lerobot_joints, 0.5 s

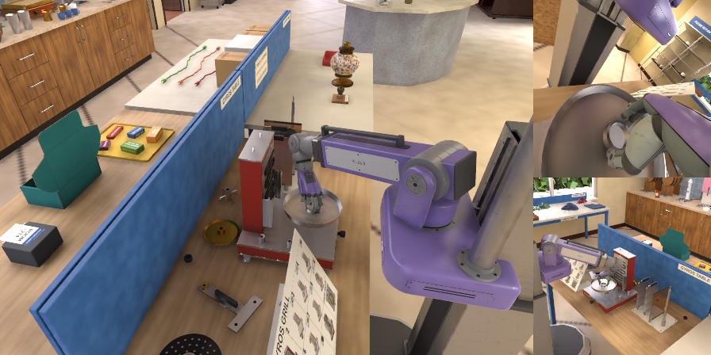R joints 38 73 19 14 -108 -158, 358 -206 165, 0 0 -100, -50 87 0, 44, tips 15 17 122, 24 75 123, 6 76 123, -8 28 65, -16 31 56. Torso joints 707. Base. Camera 287 808 1021, 19 -79 -59, -97 -23 -1
{"j1.pos": 38.1, "j2.pos": 73.5, "j3.pos": 19.1, "j4.pos": 13.8, "j5.pos": -108.1, "j6.pos": -157.8, "grip.pos": 47, "thumb_x.pos": 14.9, "thumb_y.pos": 16.6, "thumb_z.pos": 121.8, "index_x.pos": 23.7, "index_y.pos": 75.3, "index_z.pos": 122.8, "middle_x.pos": 5.6, "middle_y.pos": 75.9, "middle_z.pos": 122.7, "ring_x.pos": -7.8, "ring_y.pos": 28.5, "ring_z.pos": 64.6, "little_x.pos": -16.4, "little_y.pos": 31.3, "little_z.pos": 56.2, "t1.pos": 706.8, "forward.pos": 0.0, "left.pos": 0.0, "turn_left.pos": 0.0}

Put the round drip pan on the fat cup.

{"j1.pos": 37.1, "j2.pos": 73.8, "j3.pos": 36.4, "j4.pos": 14.5, "j5.pos": -108.1, "j6.pos": -156.7, "grip.pos": 31, "thumb_x.pos": 16.7, "thumb_y.pos": 38.0, "thumb_z.pos": 116.9, "index_x.pos": 22.7, "index_y.pos": 63.7, "index_z.pos": 121.0, "middle_x.pos": 6.2, "middle_y.pos": 65.1, "middle_z.pos": 119.9, "ring_x.pos": -8.1, "ring_y.pos": 28.3, "ring_z.pos": 63.6, "little_x.pos": -16.1, "little_y.pos": 31.0, "little_z.pos": 57.6, "t1.pos": 706.9, "forward.pos": -0.1, "left.pos": -0.1, "turn_left.pos": 0.0}
